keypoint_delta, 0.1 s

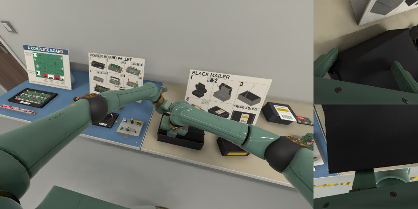R 62 536 320, -13 98 17, 96 17 -24, 0. L 92 555 449, 62 77 -12, 56 -55 -63, 108. Base. Camera 633, 0 72 70, 100 0 0

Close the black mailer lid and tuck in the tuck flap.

R499500494500500500500500500 L505505497492514504492501501 B500500500
